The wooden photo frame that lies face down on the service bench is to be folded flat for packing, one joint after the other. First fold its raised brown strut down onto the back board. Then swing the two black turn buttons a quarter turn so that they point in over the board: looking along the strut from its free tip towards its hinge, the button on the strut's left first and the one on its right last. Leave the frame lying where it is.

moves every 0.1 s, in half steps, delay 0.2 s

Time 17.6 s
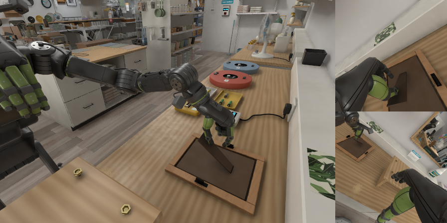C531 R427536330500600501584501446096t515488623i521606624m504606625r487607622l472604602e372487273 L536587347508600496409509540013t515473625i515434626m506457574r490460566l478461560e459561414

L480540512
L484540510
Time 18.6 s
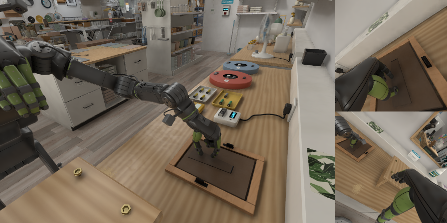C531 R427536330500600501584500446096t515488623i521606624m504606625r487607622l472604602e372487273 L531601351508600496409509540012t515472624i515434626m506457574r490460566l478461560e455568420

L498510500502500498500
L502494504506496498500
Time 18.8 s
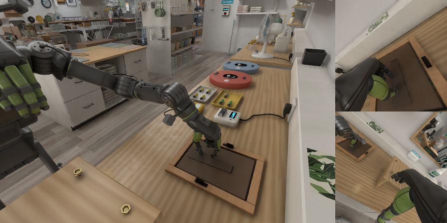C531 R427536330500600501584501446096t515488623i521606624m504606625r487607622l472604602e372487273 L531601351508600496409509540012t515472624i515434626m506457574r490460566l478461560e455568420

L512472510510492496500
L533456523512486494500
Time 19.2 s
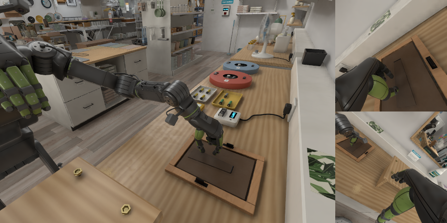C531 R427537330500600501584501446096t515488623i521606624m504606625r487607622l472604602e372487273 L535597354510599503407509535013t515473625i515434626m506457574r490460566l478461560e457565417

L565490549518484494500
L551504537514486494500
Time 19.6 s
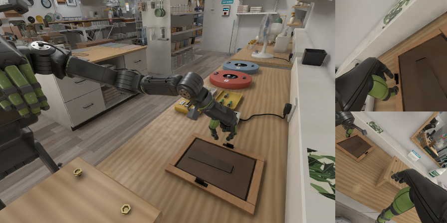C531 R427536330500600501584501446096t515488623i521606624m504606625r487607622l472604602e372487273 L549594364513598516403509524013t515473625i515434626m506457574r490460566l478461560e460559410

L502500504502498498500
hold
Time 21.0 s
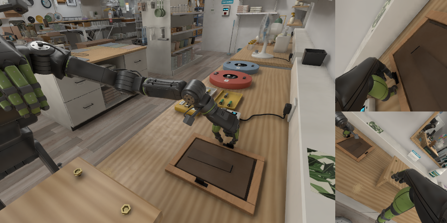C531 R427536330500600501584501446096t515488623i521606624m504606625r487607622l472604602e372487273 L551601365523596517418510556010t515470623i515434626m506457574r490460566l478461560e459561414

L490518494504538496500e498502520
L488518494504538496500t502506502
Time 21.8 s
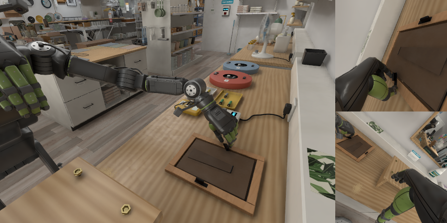C531 R427536330500600501584501446096t515488623i521606624m504606625r487607622l472604602e372487273 L550601364536593507457510590011t514471624i515433625m506456574r490460566l478461560e458561419

L484518500502538496500t502495499i501506499m500500497r500500497l501500497
L486518500500534496500
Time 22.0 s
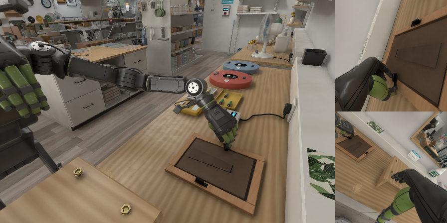C531 R427536330500600501584501446096t515488623i521606624m504606625r487607622l472604602e372487273 L549601363539592502473510596013t513472624i515433625m506456574r490460566l478461560e459560419

L488516498500530496500m500500497r500500497
L488514498500518498500m500500497r500500497l500500498
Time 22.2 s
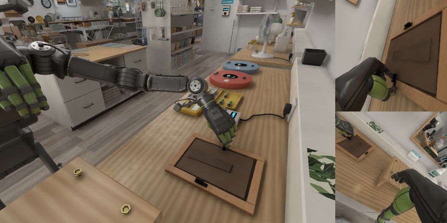C531 R427536330500600501584501446096t515488623i521606624m504606625r487607622l472604602e372487273 L548602363541591497485510598010t512470623i515433625m506456572r490460564l479461557e459560418

hold
Li501504499m500500497r500499498l500499498
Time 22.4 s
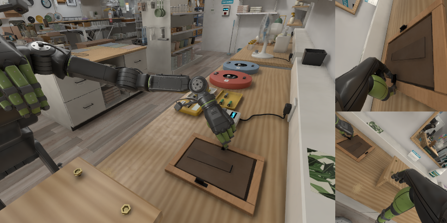C531 R427536330500600501584501446096t515488623i521606624m504606625r487607622l472604602e372487273 L548602363542590495492509599009t512469623i515434625m506456571r490460563l479461557e459559417

Lt503500500i501503499m500500497
L492512500t503502501m500500498
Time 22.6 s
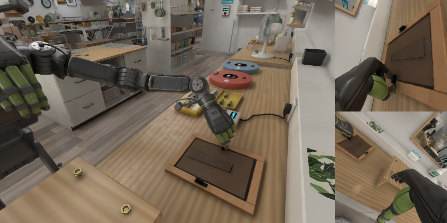C531 R427536330500600501584501446096t515488623i521606624m504606625r487607622l472604602e372487273 L548602363542590494493510599007t512467623i515434625m506456569r490460561l479460555e459560417

L498508496502490506500t503504501i501502500m500500501r500500501l500500501
L502504490502476508500t503508502i501498500m500500505r500500502l501501502
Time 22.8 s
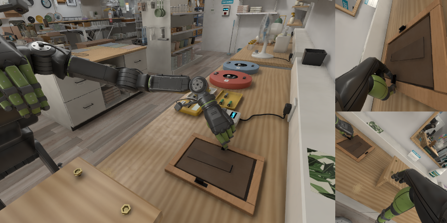C531 R427536330500600501584501446096t515488623i521606624m504606625r487607622l472604602e372487273 L548602363542590494493510599006t512466622i515433625m507456567r490460561l479460555e459560417

L504494488502470508500t503510502i500496501l501502503
L502480490500470508500t503510502m500500505r500500502l501502503
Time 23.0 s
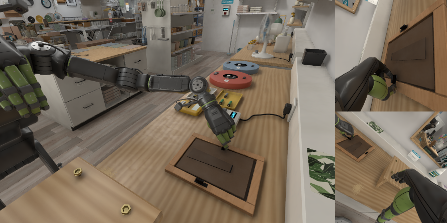C531 R427536330500600501584500446096t515488623i521606624m504606625r487607622l472604602e372487273 L548602363541591497487509599007t512467623i515434625m507456568r490460561l478460555e459559417

L488466484496478512500t503509501i499497500m500500502r500500502l500500502
L471456471494488518500i500498499m500500502r500500502
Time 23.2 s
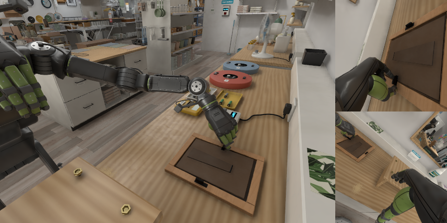C531 R427536330500600501584501446096t515488623i521606624m504606625r487607622l472604602e372487273 L549601362538592503475508597014t514473624i515431626m507456572r490460563l479461557e459559416

L451460457489492524500t500502500i500498500r500500502l500499501
L437472445487490528500r500500502l500500501
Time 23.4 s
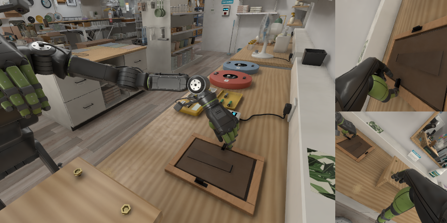C531 R427537330500600501584501446096t515488623i521606624m504606625r487607622l472604602e372487273 L547598360533594503468508594020t515478624i515430626m507457573r490460564l479461558e460558417

L433484440487490528500e500502496
L431490440487490528500t500499500
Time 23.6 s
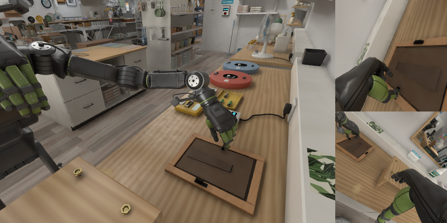C531 R427536330500600501584501446096t515488623i521606624m504606625r487607622l472604602e372487273 L541594354524597500464509593022t515479624i515428625m507456574r490460565l479461559e460557417

L431494440487490530500
L431500440487490530500
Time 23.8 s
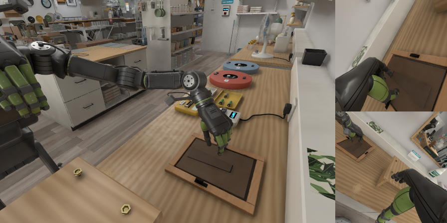C531 R427536330500600501584501446096t515488623i521606624m504606625r487607622l472604602e372487273 L532593346511599495458509590022t515479624i515428626m507457574r490460566l479461559e460558417

L437504443487490528500
L443508449489492526500
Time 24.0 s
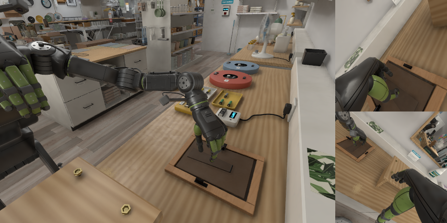C531 R427536330500600501584501446096t515488623i521606624m504606625r487607622l472604602e372487273 L524593339500600491453508588021t515478624i515428626m507457574r490460566l479461559e459560415

L457508463492494518500
L473504477496496512500
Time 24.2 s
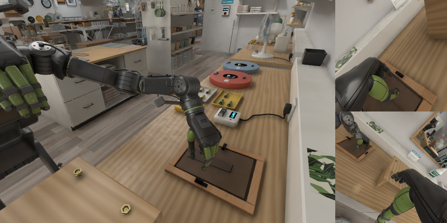C531 R427536330500600501584501446096t515488623i521606624m504606625r487607622l472604602e372487273 L519594335493599487450507586021t515478624i515428626m507457574r490460566l479461559e459561414

L486502492498498506500
hold
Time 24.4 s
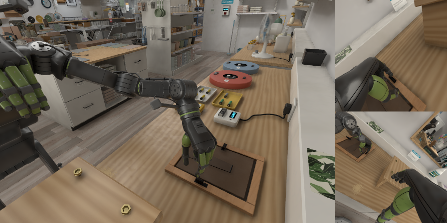C531 R427536330500600501584501446096t515488623i521606624m504606625r487607622l472604602e372487274 L514595331486598485448506585021t515478624i515428626m507457574r490460566l479461559e458563413

L496498500
hold
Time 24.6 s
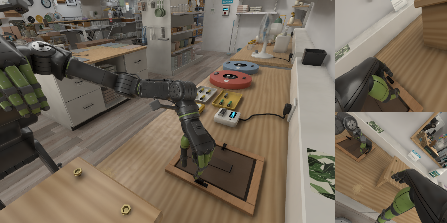C531 R427536330500600501584501446096t515488623i521606624m504606625r487607622l472604602e372487274 L514595330485598484447506585021t515478624i515428626m507457574r490460566l479461559e458564413

L498500500
L500516500500502500500
L500532500
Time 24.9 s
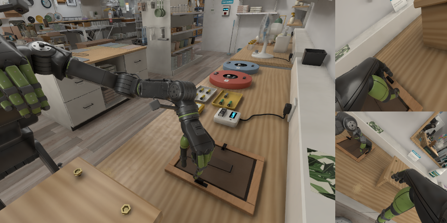C531 R427536330500600501584501446096t515488623i521606624m504606625r487607622l472604602e372487274 L514596330485598484447506585021t515478624i515428626m507457574r490460566l479461559e458564413

L498536500500498500500
L500530502498490500500
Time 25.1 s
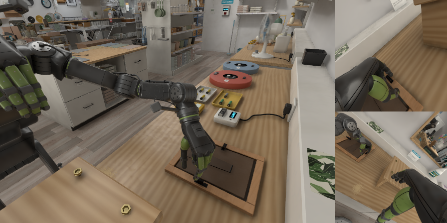C531 R427536330500600501584501446096t515488623i521606624m504606625r487607622l472604602e372487274 L514599330485598484448506585021t515478624i515428626m507457574r490460566l479461559e457565412

L502516504498478502500
L502518506500468504500
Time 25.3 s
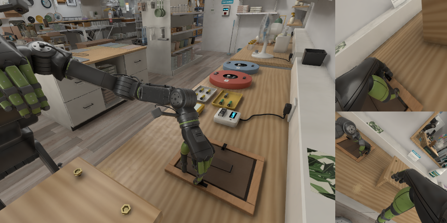C531 R427536330500600501584501446096t515488623i521606624m504606625r487607622l472604602e372487274 L514601330486597482445507583022t516479624i515428626m507457574r490460566l479461559e456566413

L502518508498462506500t499500500
L504518510496460506500
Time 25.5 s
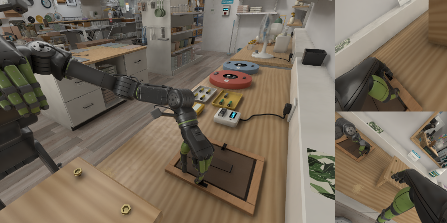C531 R426536330500600501584500446096t515488623i521606624m504606625r487607622l472604602e372487273 L515601331486597480436507577021t514478624i516427626m507456574r490460566l479461559e456567414

L506518512496460504500i498501499
L506518514496460504500t502503501i498497499
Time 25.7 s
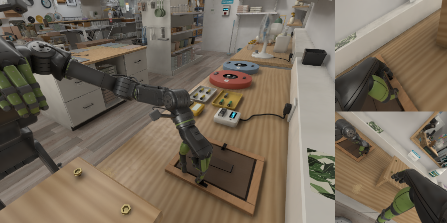C531 R427536330500600501584500446096t515488623i521606624m504606625r487607622l472604602e372487273 L515601331487597478428506569020t514478624i516428626m507456574r490460566l479461559e456568415

L506518514498462504500t503504501i497496499
L508518512498464502500t502508501i497491500e494510512
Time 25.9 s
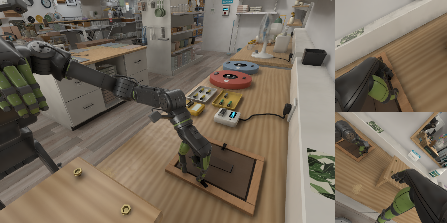C531 R427536330500600501584501446096t515488623i521606624m504606625r487607622l472604602e372487273 L515601331489596473417506556018t514477624i517431625m507456574r490460566l479461559e454570418

L508518510498470502500t501509501i497490501
L508518508500478504500t500511501i497486501
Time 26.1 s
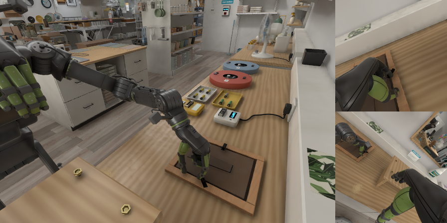C531 R427536330500600501584500446096t515488623i521606624m504606625r487607622l472604602e372487273 L516601332491595472412506548019t515478624i516431624m507456574r490460566l479461559e454571418

L508516506500486502500t499510501i497486501
L506516504502490502500t498511500i498484500
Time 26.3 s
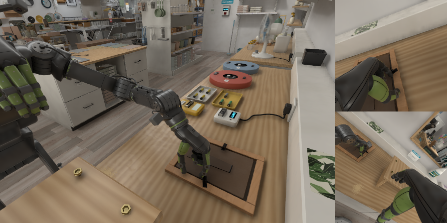C531 R427536330500600501584500446096t515488623i521606624m504606625r487607622l472604602e372487274 L517601333493595469408506538025t518482624i515428625m507456574r490460566l479461559e454571419

L504516502t496509500i498485500
L504516500i499486499
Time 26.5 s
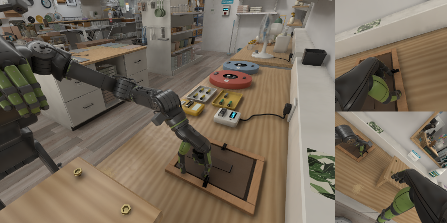C531 R427536330500600501584500446096t515488623i521606624m504606625r487607622l472604602e372487274 L518601333494595469407505535030t519485625i514425625m507456574r490460566l479461559e454571419

Lt494508500i499485499
Li499483499
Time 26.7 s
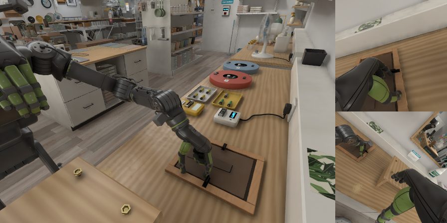C531 R427536330500600501584500446096t515488623i521606624m504606625r487607622l472604602e372487274 L518602333493595469406505534031t519487625i514424625m507456574r490460566l479461559e454571418

Lt493508499i499482499
Lt492508499i499481499
L500516500t492506500i500483500
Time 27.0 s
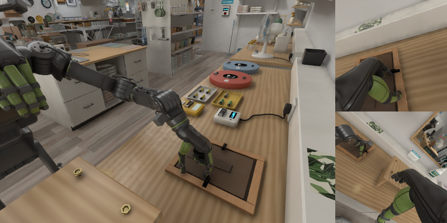C531 R426536330500600501584500446096t515488623i521606624m504606625r487607622l472604602e372487273 L518602333493595469406504534031t519487624i514424625m507456574r490460566l479461559e454571418

L490512500502504498500t492505500
L480508500502506498500t496501501i500496501
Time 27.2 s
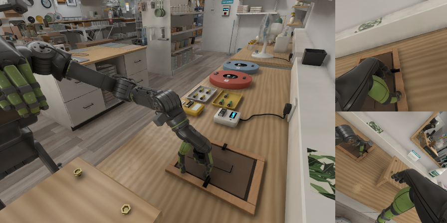C531 R426536330500600501584500446096t515488623i521606624m504606625r487607622l472604602e372487273 L518602333493595469406504533033t518487624i514423625m507456574r490460566l479461559e454571418

L482496500502508498500t498501500i501502500m500500499r500500499l500500499
L486482502502508498500t499502500i501505500
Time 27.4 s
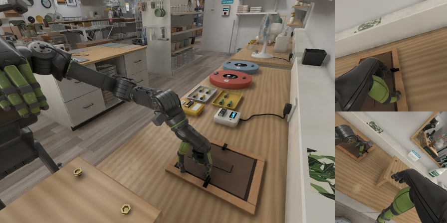C531 R427536330500600501584501446096t515488623i521606624m504606625r487607622l472604602e372487273 L516601333493595470407504535032t516484624i514417625m507456574r490460566l479461559e454571419

L488458504502506496500t500501500i501505500
L490434510502504496500m500500499r500500499
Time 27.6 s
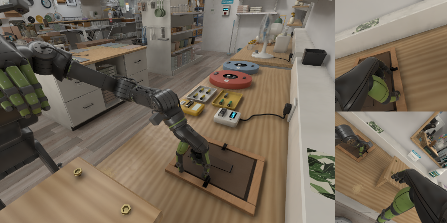C531 R428537330500600501584501446096t515488623i521606624m504606625r487607622l472604602e372487273 L515601333492595471408504538032t515486624i515421625m507456573r490460565l478461559e454571420

L487418526506504496500t500506501i500494501
L485412542508506496500t500518501i500481501m500500501r500500501l501500501
